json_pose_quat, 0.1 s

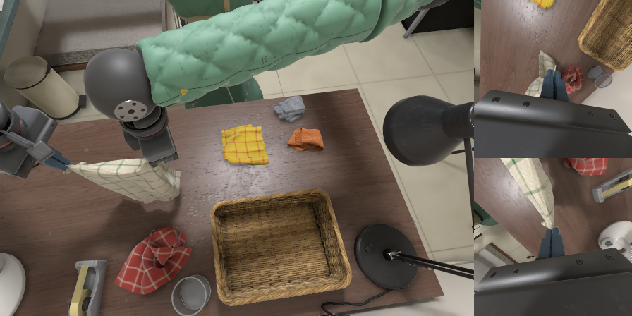R 781 -334 290, 0 1 -100, 96 -29 0, 2. L 781 -111 290, 0 0 -100, 96 29 0, 3. Base. Camera 997 16 740, -40 2 -92, 9 100 -1
{"right": {"position": [0.781, -0.334, 0.290], "rotation": [0.003, -0.804, -0.594, -0.001], "gripper": 0.002}, "left": {"position": [0.781, -0.111, 0.290], "rotation": [0.001, -0.597, -0.803, 0.000], "gripper": 0.003}, "base": [0.000, 0.000, 0.000]}

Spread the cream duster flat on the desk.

{"right": {"position": [0.781, -0.336, 0.289], "rotation": [0.000, -0.851, -0.526, 0.001], "gripper": 0.001}, "left": {"position": [0.782, -0.108, 0.290], "rotation": [0.002, -0.528, -0.849, 0.000], "gripper": 0.000}}
